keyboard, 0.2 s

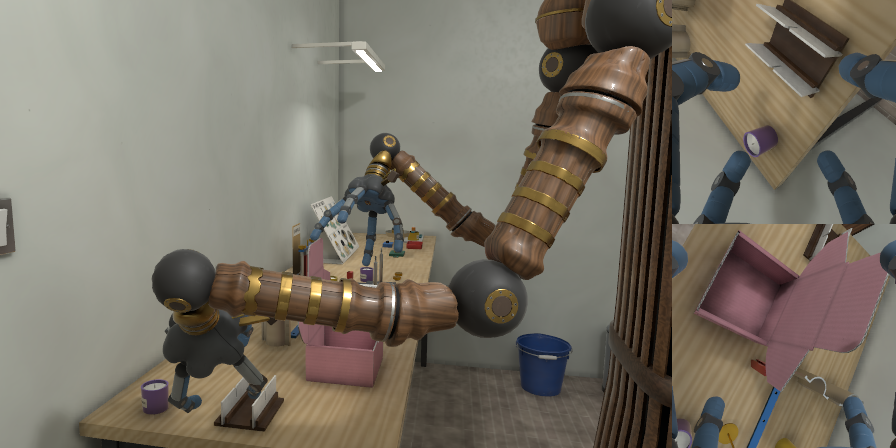R 49 223 1271, -29 79 -54, -91 -5 41, 195, tips 0 -110 179, 109 0 179, 0 109 179, -109 0 179. L -201 379 866, -1 73 68, 86 36 -37, 117, tips 0 74 179, 63 0 179, 0 -63 179, -63 0 179. Base. Camera 514, 0 14 99, 100 0 0

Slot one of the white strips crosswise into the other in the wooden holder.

L> a6 f10 w8 k3 e10 j4 x20 thumb 0 -8 0 index -7 0 0 middle 0 7 0 ring 7 0 0
